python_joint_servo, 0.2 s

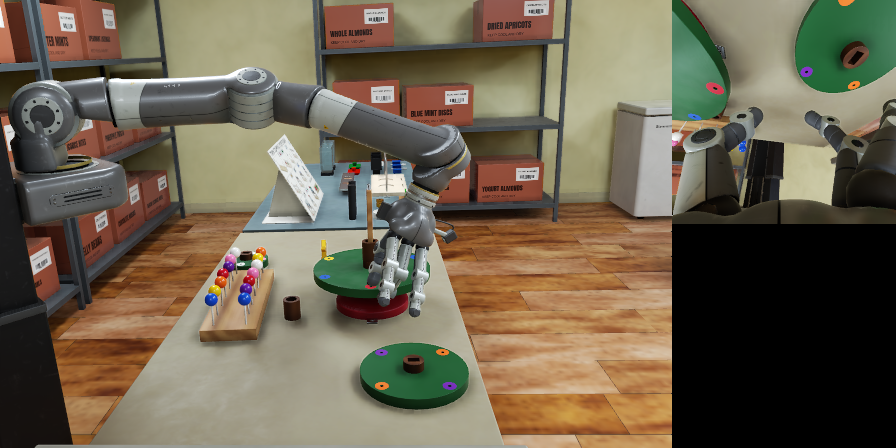R joints 28 86 -60 45 12 116 18, 457 -483 143, -37 25 -89, -55 -83 0, 57, tips 0 -41 176, 30 124 157, 0 39 178, -30 125 157. Torso joints 863. Base. Camera -308 -1205 580, 65 71 -28, 73 -68 -4
arm.servo_j([0.489, 1.503, -1.050, 0.789, 0.209, 2.024, 0.318])
arm.gripper.move(0.057)
arm.move_thumb(0.000, -0.041, 0.176)
arm.move_index(0.030, 0.124, 0.157)
arm.move_middle(0.000, 0.039, 0.178)
arm.move_ring(-0.030, 0.125, 0.157)
torso.move(0.863)
base.move(0.000, 0.000, 0.000)

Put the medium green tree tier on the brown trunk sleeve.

arm.servo_j([0.491, 1.497, -1.028, 0.823, 0.216, 1.823, 0.146])
arm.move_index(0.030, 0.125, 0.158)
arm.move_middle(0.000, 0.040, 0.178)
arm.move_ring(-0.030, 0.124, 0.158)
